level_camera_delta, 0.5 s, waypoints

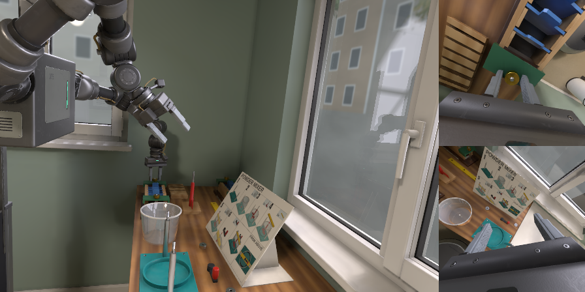R -127 117 868, 65 70 28, 74 -50 -46, 90. L -313 471 1543, 1 100 0, -85 0 -52, 39. Base. Camera 580, 2 16 99, 100 -10 0

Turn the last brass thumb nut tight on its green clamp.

R500500500 L499500500500442500500 B500500500
